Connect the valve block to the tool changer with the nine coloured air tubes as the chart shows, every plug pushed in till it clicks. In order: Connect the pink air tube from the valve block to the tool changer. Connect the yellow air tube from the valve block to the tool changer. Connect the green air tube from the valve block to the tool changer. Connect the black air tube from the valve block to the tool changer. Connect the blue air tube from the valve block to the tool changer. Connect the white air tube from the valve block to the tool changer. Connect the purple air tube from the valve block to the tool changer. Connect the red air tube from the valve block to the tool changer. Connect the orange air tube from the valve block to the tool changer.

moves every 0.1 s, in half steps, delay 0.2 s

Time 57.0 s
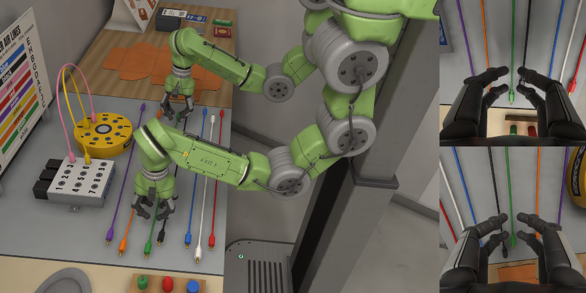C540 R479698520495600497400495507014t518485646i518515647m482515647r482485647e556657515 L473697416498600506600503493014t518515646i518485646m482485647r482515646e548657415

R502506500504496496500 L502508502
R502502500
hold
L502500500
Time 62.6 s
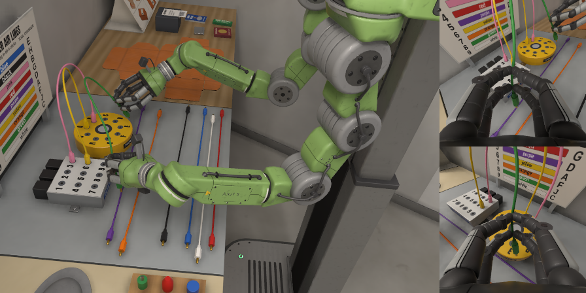C540 R435675501419540458450490586000t518495647i518505648m482507648r482492648e561661516 L445675436433537565573516566000t518504647i518494648m482493648r482508648e561661416

R444502468471506522500 L466502532525484514500
R440508466475506520500 L460506535523486513500
R440510470485504513500 L458510537514492507500
R446510471 L458506535
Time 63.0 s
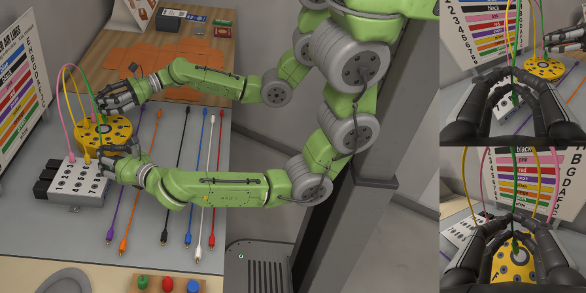C540 R422675495412518456455501589000t518495647i518505648m482507648r482492648e554662516 L437675443423518562564510576000t518504647i518494648m482493648r482508648e561662416

R465506480 L471504524
R485502489 L489502513
hold
R504496498 L504496502
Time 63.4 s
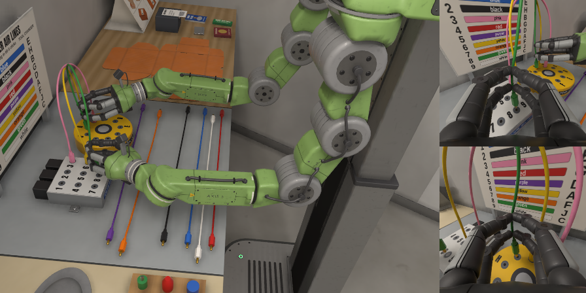C540 R413677491412515456456502590000t518495647i518505648m482507648r482492648e546661515 L430677448422516561563508577000t518504647i518494648m482493648r482508648e556663415

hold
hold
hold
hold
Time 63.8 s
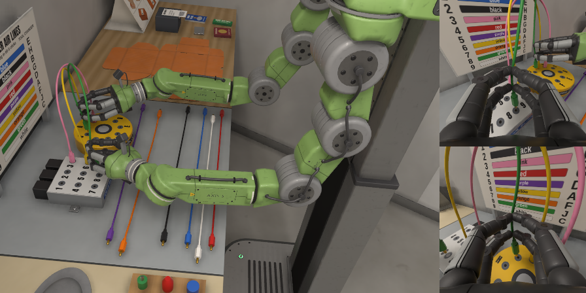C540 R414676490412515456456502590000t518495647i518505648m482507648r482492648e546661515 L431676448422516561563509577000t518504647i518494648m482493648r482508648e556663415

hold
hold
hold
hold
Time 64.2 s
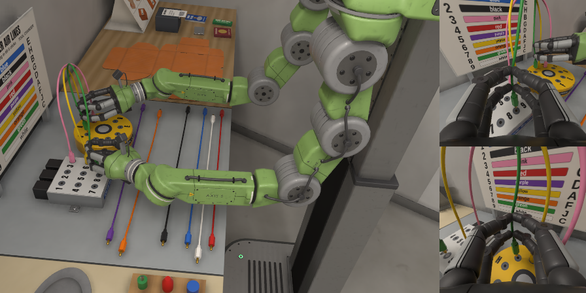C540 R413676490412515456455502590000t518495647i518505648m482507648r482492648e546661515 L430677448423516561563509577000t518504647i518494648m482493648r482508648e556663415

hold
R500504502 L504504498
R500510504 L508508495
R502510504 L506510498
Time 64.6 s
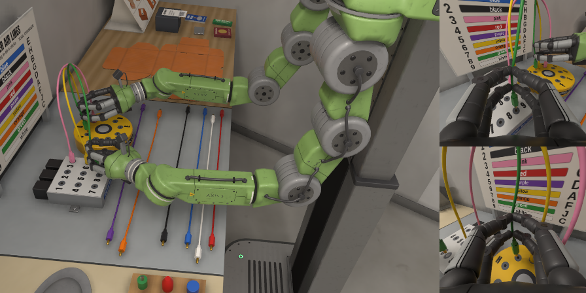C540 R413677490412515456455502590000t518495647i518505648m482507648r482492648e546661515 L431677448423516561563509577000t518504647i518494648m482493648r482508648e556663415

R502510502 L502508500
R500510500 L500510502
R498510498 L500510502
R502510502 L504510502
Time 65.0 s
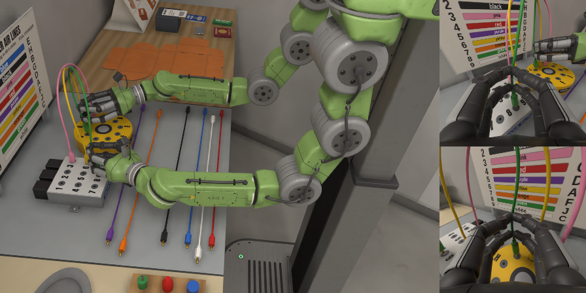C540 R413679491412515456455502590000t518495647i518505648m482507648r482492648e545661515 L431679448423516561563509577000t518504647i518494648m482493648r482508648e556663415

R507510508 L508510501
R507516510 L508516501
R505524508 L506522502
R504534504500500498500 L504532502
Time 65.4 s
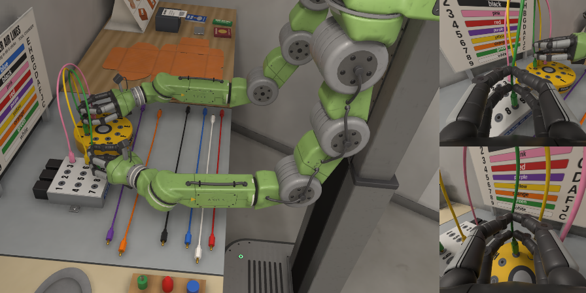C540 R413681492412515456455502590000t518495647i518505648m482507648r482492648e545661516 L432681448422515561563509577000t518504647i518494648m482493648r482508648e557663415

R502540502 L502538500
R502536500 L502534500
hold
L502524502
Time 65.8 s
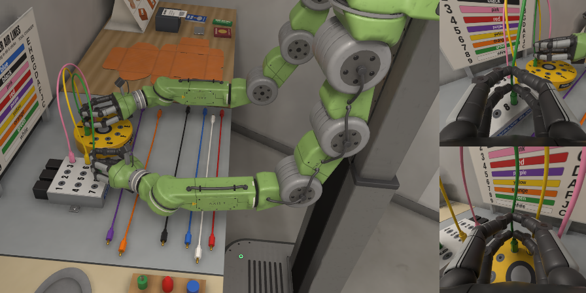C540 R413684492411514456455502590000t518495647i518505648m482507648r482492648e544661516 L432684448422514561563509577000t518504647i518493648m482493648r482507648e556663415

hold
R502522500 L502520504
R502508500 L502508502
R502496500t501520489i500470481 L502496502t501480488i500531481m500531481r500469481
R502496500t501513492i500478487m500478487r500522487 L502496502t501487492i500522487m500523487r500477487
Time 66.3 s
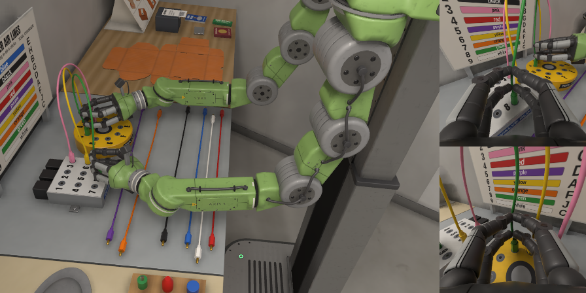C540 R413684492411514456456502590000t518495647i518505648m482507648r482492648e544661516 L432684448422514561563509577000t518504647i518493648m482493648r482507648e556663415

Rt500500497i500496495m500494495r500506495 L500498502t501501497i500505495m500506495r500494495
R502500500t500491499i500508498m500506498r500494498 Lt500510499i500493498m500494498r500506498
Rt500490500i500511499m500508499r500493499 Lt500511500i500490499m500492498r500507498
Ri500510501m500508500r500492500 Li500490501m500491500r500507499
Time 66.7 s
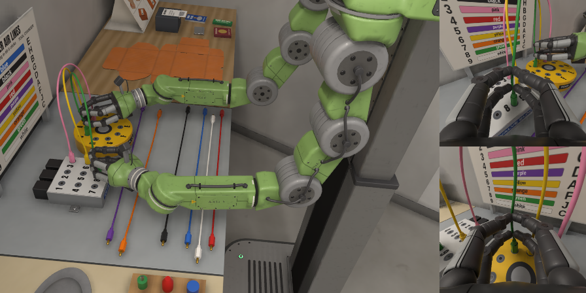C540 R413683492412515456456502590000t518492645i518506646m482509646r482491646e545661516 L432683448423516561563509577000t519507646i518493646m482492646r482509647e557663415

Ri500505501m500506501r500495501 Li500492501m500495501
Rm500501500r500499500 Li500498501r500501501
R506498502 L506498498m500501500
R531492514t500501500r500501500 L525492482i500502500m500501500
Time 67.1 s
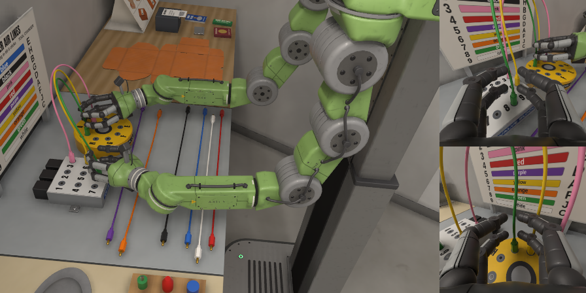C540 R413683492412516456456502590014t518484646i518515646m482516647r482484646e545661516 L432683448423516561563509577016t518515646i518483646m482484647r482516646e557663415

R556484526m500499500 L546484465
R566476532506492498500 L555480458494504498500
R564478532512484493500 L554480460486508495500
R554484531517478489500 L544486467479512489500
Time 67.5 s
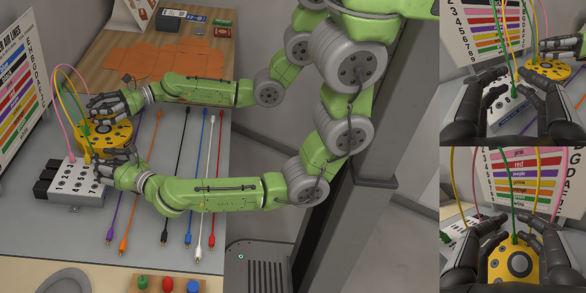C540 R423681497413517454454501589013t518485646i518515647m482515646r482485646e554663516 L439681443423517562564510577015t518515646i518485647m482485647r482515647e564663416

R544492525521474487500 L534492474473516486500
R540496524525472486500 L529496478471516486500
R542498523525472486500 L531498480471516486500
R546500525525472488500 L535500482471518486500
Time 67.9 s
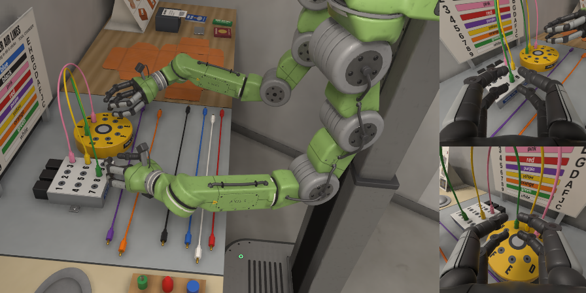C540 R433679502424532444439493579013t518486646i518515647m482515646r482485646e556662518 L448680437432535564572517568014t518515646i518485647m482485647r482515647e565662417

R548502525525472488500 L537502484471518484500e486500495
R546504525527472486500 L535506486469516484500e484500495
R544506523527474486500 L533508486469516486500e484498495
R544508523527474488500e485494511 L531510488471518486500
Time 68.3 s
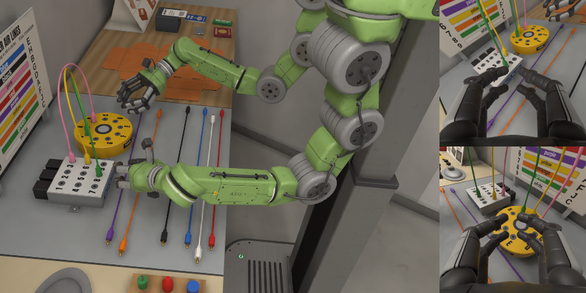C540 R443681507439549438424486564013t518486646i518515647m482515646r482485646e553661520 L456681433444555562581522554014t518515646i518485647m482485647r482515647e563661416

R546510523529474488500e487498509 L531512490471518484500
R548508525529476486500e486496507 L533512490471516484500
R550508525529476486500 L533512490471516486500
R552512525531478486500 L534512492471516486500
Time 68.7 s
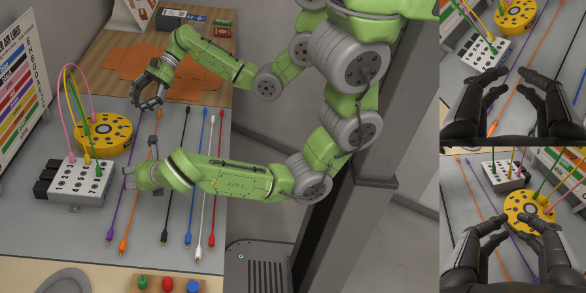C540 R453683512454566441413482546013t518486646i518515647m482515646r482485646e551660521 L463684430458573554589522540014t518515646i518485647m482485647r482515647e561660416

R552512525533478488500 L534512492471516486500
R552512525533480486500 L533514490471516484500
R554512525533482486500 L533516490471518484500
R556512524533484486500 L532516492471518486500
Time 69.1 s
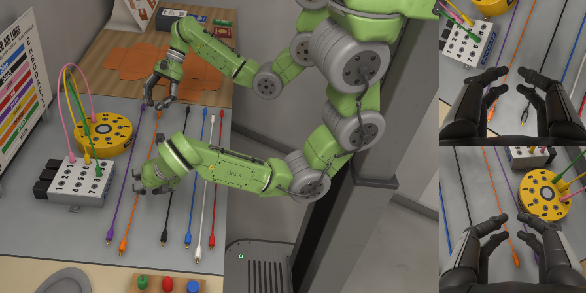C540 R465686518469582452406481529013t518486646i518515647m482515646r482485646e552659521 L470688428472587541595520524014t518515646i518485647m482485647r482515647e559659415

R556514524533486484500 L532518494471516486500
R558514524533488482500 L532520492471516486500
R558518524535488482500 L530522492471516486500
R556526524535490482500 L524526494471516486500
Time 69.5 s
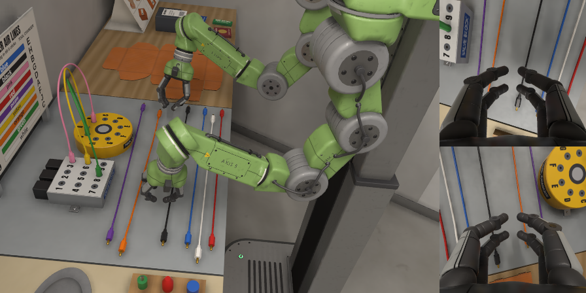C540 R477690524483594471402487515013t518486646i518515647m482515646r482485646e556658519 L477692426485596524599513509014t518515646i518485647m482485647r482515647e559658416

R549532521533490482500 L516530499473516486500
R533536512529492482500 L508528501477514487500
R512536505523494486500 L502522502481510489500
R502526500513498491500 L502514500488506495500
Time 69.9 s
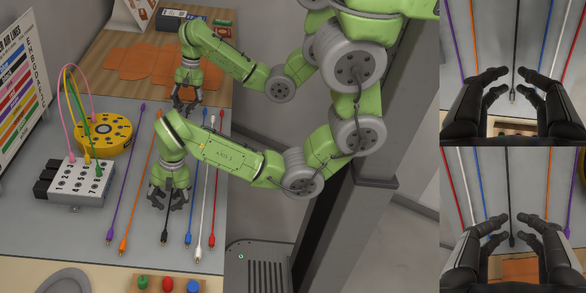C540 R487696529496600493400497507013t518486646i518515647m482515646r482485646e560659516 L481698425497600506600504496014t518515646i518485647m482485647r482515647e556657416

R502512498506500496500 L502508500494502498500
hold
R504500500
L502498500
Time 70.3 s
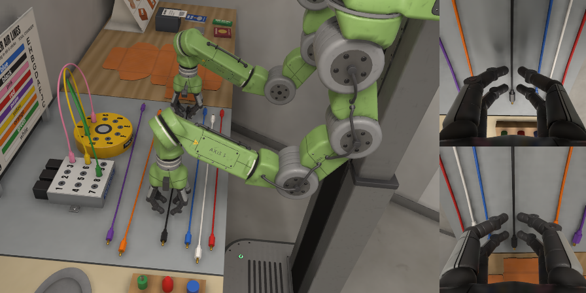C540 R487700529501600500400501506013t518486646i518515647m482515646r482485646e559660516 L480700425500600500600500493014t518515646i518485647m482485647r482515647e555657417

hold
R500502502 L500502498
R499520512 L497520488500498500500
R499538520502498502500 L497536478500494500500
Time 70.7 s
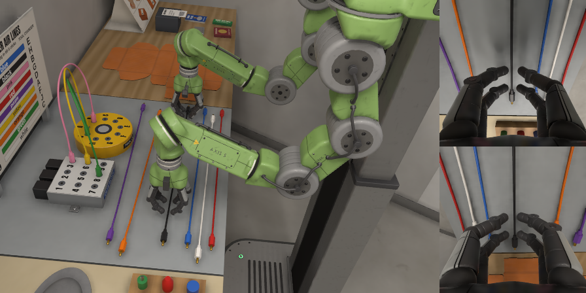C540 R487700530500600500400500506013t518486646i518515647m482515646r482485646e559660516 L481700425500600500600500493014t518515646i518485647m482485647r482515647e555658417

R501540514 L499540484
R502530506t500502500i500497500m500498500r500502500 L502532494t500498500i500503500m500503500r500496500
R502518500t500504500i500495500m500496500r500504500 L504520498500500500500t500496500i500505500m500505500r500494500
R502510500m500496500r500504500 L502510500t500496500m500505500
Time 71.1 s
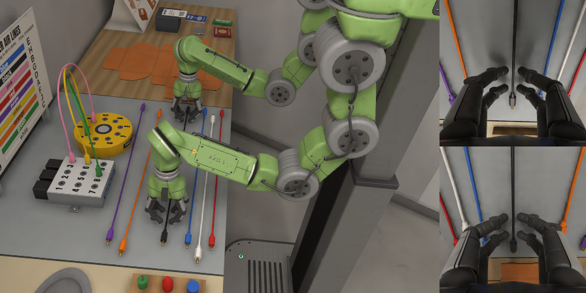C540 R487708533500600500400500505013t518486646i518515647m482515646r482485646e560662516 L480708422500600500600500496014t518515646i518485646m482485647r482514647e555659416

Rt500504500i500495500m500496500r500504500 Lt500496500i500505500m500505500r500495500
Rt500504500i500495500m500496500r500504500 Lt500496500i500505500m500505500r500495500
Rt500504500m500496500r500504500 Lt500496500i500505500m500505500r500495500
Rt500504500i500496500m500495500r500504500 Lt500496500i500505500m500505500r500495500
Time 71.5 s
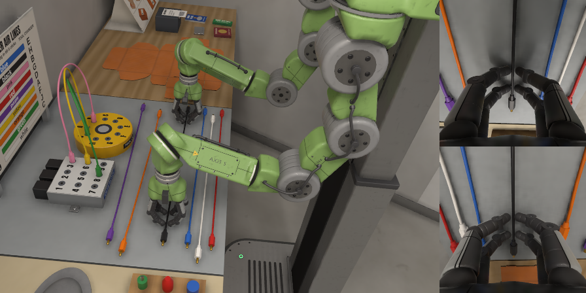C540 R487708533499600500400499505003t518491646i518510646m482510646r482490646e560662516 L480708422500600500600500496003t518510646i518491647m482490647r482510647e555660416

Rt500504500i500495500m500495500r500505500 Lt500495500i500505500m500506500r500494500
Rt500505500m500495500 Lt500495500i500506500m500507500
Rt500505500i500494500m500494500r500506500 Lt500494499i500507499m500508499r500492499
Rt500506499i500493499m500493499r500507499 L502508500t500497499i500504499r500491499
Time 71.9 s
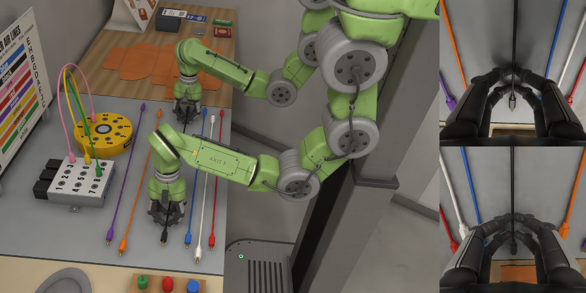C540 R487708533499600500400499505000t518493647i518508647m482509648r482491647e560662516 L480708422500600500600500496000t518508648i518493648m482492648r482510648e555659416

R502502498t500505499i500492499m500492499r500508499 L502502500t500493497i500509496m500509496r500491496
R502492500t500508496i500490495m500489495r500511495 L502492500t500486493i500520490m500520490r500480490
R502476500t500516492i500479489m500478489r500521489 L500476500t500479489i500529483m500530482r500471483
R502462498t500523488i500469481m500468481r500531481 L502462500t500478488i500532480m500533480r500467480
